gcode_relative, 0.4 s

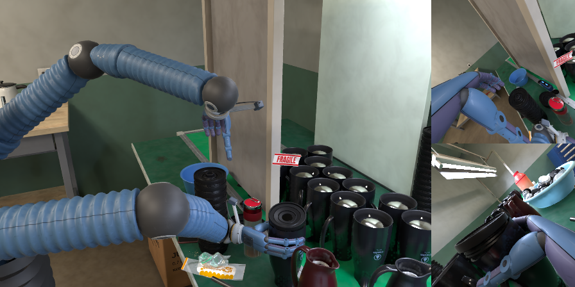R 947 -241 888, 99 -10 0, -10 -99 0, 110, tips 14 -23 140, 23 102 143, 6 101 143, -10 102 138. L 769 -138 1170, 13 19 -97, -7 -98 -20, 116, tips 15 27 139, 23 -111 142, 6 -111 142, -10 -112 137. Camera 415 -1094 1574, 31 88 -37, 94 -34 -4

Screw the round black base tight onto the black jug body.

T1 G91 G1 X-3.6 Y1.6 Z60.1 A0.0 B0.0 C0.0 S97.0
T1 M100 (thumb) 0.3 -1.2 0.2
T1 M100 (ring) -0.2 -1.0 -0.2
T2 G91 G1 X-0.3 Y-11.0 Z-11.2 A-0.5 B-0.4 C0.0 S116.2
